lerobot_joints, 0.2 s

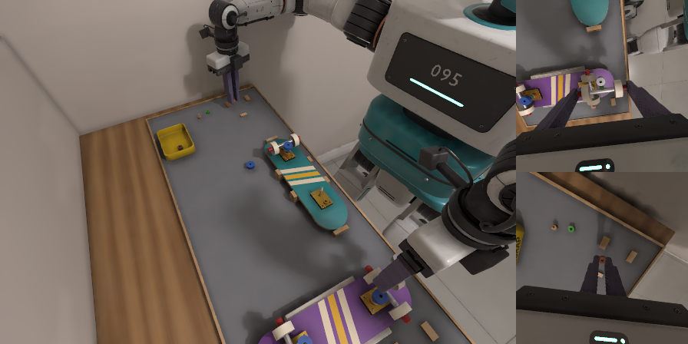R joints 118 108 -114 116 -96 96 -91, 285 -513 57, 0 0 -100, -98 -19 -1, 13. L joints 96 48 -82 126 101 -98 -20, 344 172 143, 0 0 -100, -99 15 0, 104. Torso joints 305. Base. Camera 621 144 588, -33 -51 -79, -82 57 -2
{"right_j1.pos": 117.7, "right_j2.pos": 107.6, "right_j3.pos": -113.7, "right_j4.pos": 115.5, "right_j5.pos": -96.1, "right_j6.pos": 95.8, "right_j7.pos": -91.5, "right_grip.pos": 10, "left_j1.pos": 96.1, "left_j2.pos": 48.3, "left_j3.pos": -81.5, "left_j4.pos": 126.4, "left_j5.pos": 101.3, "left_j6.pos": -98.1, "left_j7.pos": -19.7, "left_grip.pos": 81, "t1.pos": 304.8, "forward.pos": 0.0, "left.pos": 0.0, "turn_left.pos": 0.0}

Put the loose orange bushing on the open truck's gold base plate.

{"right_j1.pos": 117.6, "right_j2.pos": 105.5, "right_j3.pos": -111.6, "right_j4.pos": 120.2, "right_j5.pos": -93.5, "right_j6.pos": 97.9, "right_j7.pos": -82.9, "right_grip.pos": 0, "left_j1.pos": 96.1, "left_j2.pos": 48.3, "left_j3.pos": -81.5, "left_j4.pos": 126.3, "left_j5.pos": 101.3, "left_j6.pos": -98.1, "left_j7.pos": -19.7, "left_grip.pos": 50, "t1.pos": 304.8, "forward.pos": -0.2, "left.pos": 0.0, "turn_left.pos": 0.0}
